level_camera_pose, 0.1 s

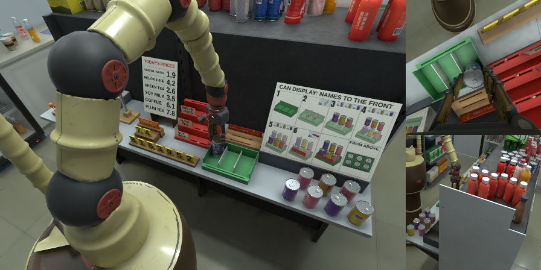R 21 730 726, 0 100 0, -64 0 77, 50. Base. Camera 1702, -4 69 72, 100 6 0
R505683432500600500436500577050 B500500500

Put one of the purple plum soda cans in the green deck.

R505683432500600500436500577064
